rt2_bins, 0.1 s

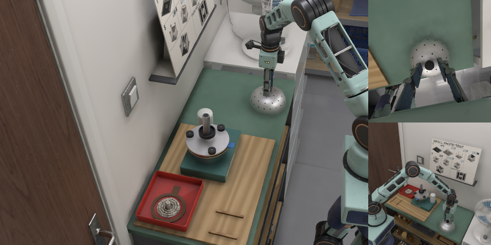R 358 -448 936, 0 0 -100, -10 -99 0, 46. Base. Camera 257 1007 2188, 21 -68 -70, -97 -22 -8

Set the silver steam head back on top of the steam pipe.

0 128 128 128 128 128 128 245 128 128 128
